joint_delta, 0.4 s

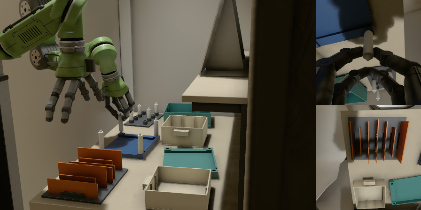R joints 8 -37 70 82 116 153 18, 391 -241 205, 0 0 -100, 0 100 0, 126, tips 18 -101 127, 18 102 129, -18 102 129, -18 -102 129. L joints -24 -17 15 106 112 130 132, 370 163 86, 12 33 -94, -94 35 0, 9, tips 18 12 145, 18 -13 146, -18 -4 145, -18 6 146. Torso joints 812. Base. Camera 794 -1053 447, -23 94 -25, 97 23 -2

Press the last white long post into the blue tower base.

R500501500499500500500500t500500499i500501499m500501499r500499499 L500506478489529458536491t500475486i500536479m500534475r500466476 B500500500
